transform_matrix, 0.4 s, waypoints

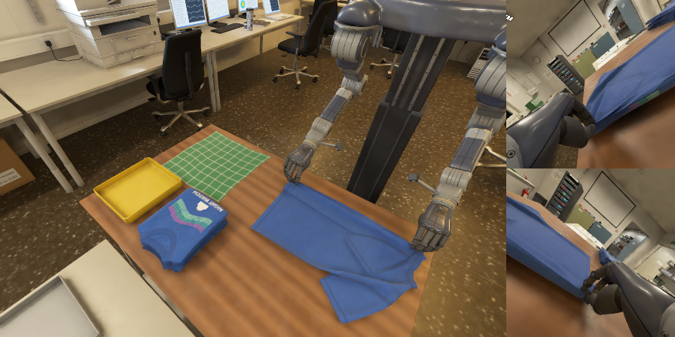R 346 -197 830, 42 0 -91, 91 0 42, 0, tips 16 48 121, 29 54 124, 2 56 125, -12 50 122, -28 52 109. L 346 233 829, 41 0 -91, -91 -1 -41, 0, tips 13 -45 121, 17 -59 126, 4 -57 126, -12 -51 122, -27 -53 110. Base. Camera 977 95 1514, -58 -46 -68, -63 78 1
right matrix: 0.000 0.909 0.416 0.346 1.000 0.001 -0.003 -0.197 -0.003 0.416 -0.909 0.830; gripper: 0.000; thumb: 0.016 0.048 0.121; index: 0.029 0.054 0.124; middle: 0.002 0.056 0.125; ring: -0.012 0.050 0.122; little: -0.028 0.052 0.109
left matrix: 0.006 -0.911 0.412 0.346 -1.000 -0.006 0.000 0.233 0.002 -0.412 -0.911 0.829; gripper: 0.000; thumb: 0.013 -0.045 0.121; index: 0.017 -0.059 0.126; middle: 0.004 -0.057 0.126; ring: -0.012 -0.051 0.122; little: -0.027 -0.053 0.110
base: 0.000 0.000 0.000

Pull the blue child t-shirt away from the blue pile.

right matrix: 0.000 0.909 0.416 0.339 1.000 0.001 -0.002 -0.198 -0.003 0.416 -0.909 0.824; thumb: 0.020 0.075 0.105; index: 0.020 0.038 0.117; middle: 0.004 0.045 0.120; ring: -0.012 0.051 0.122
left matrix: 0.005 -0.911 0.413 0.339 -1.000 -0.005 0.001 0.233 0.002 -0.413 -0.911 0.825; thumb: 0.020 -0.073 0.106; index: 0.020 -0.036 0.115; middle: 0.004 -0.045 0.119; ring: -0.012 -0.052 0.122
